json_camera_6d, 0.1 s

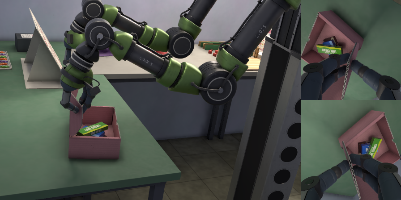R -258 -95 1344, 2 100 7, 93 1 -38, 0, tips 0 -9 144, 12 4 145, -12 7 146. L -206 22 1084, -10 72 68, -74 40 -54, 0, tips 0 7 145, 12 -7 146, -12 -9 146. Base. Camera 650, 13 -91 -38
{"right": {"position": [-0.258, -0.095, 1.344], "rotation": [0.379, -0.075, 0.922, 0.925, 0.010, -0.379], "gripper": 0.000, "thumb": [0.000, -0.009, 0.144], "index": [0.012, 0.004, 0.145], "middle": [-0.012, 0.007, 0.146]}, "left": {"position": [-0.206, 0.022, 1.084], "rotation": [0.665, 0.560, -0.494, -0.740, 0.402, -0.540], "gripper": 0.000, "thumb": [0.000, 0.007, 0.145], "index": [0.012, -0.007, 0.146], "middle": [-0.012, -0.009, 0.146]}, "base": [0.000, 0.000, 0.000]}

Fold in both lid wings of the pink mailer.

{"right": {"position": [-0.241, -0.088, 1.332], "rotation": [0.713, 0.090, 0.696, 0.685, 0.126, -0.718], "gripper": 0.000, "thumb": [0.000, 0.004, 0.138], "index": [0.012, -0.003, 0.141], "middle": [-0.012, -0.005, 0.141]}, "left": {"position": [-0.195, 0.016, 1.102], "rotation": [0.876, 0.464, -0.131, -0.393, 0.530, -0.751], "gripper": 0.000, "thumb": [0.000, -0.008, 0.137], "index": [0.012, 0.005, 0.141], "middle": [-0.012, 0.001, 0.141]}, "base": [0.000, 0.000, 0.000]}
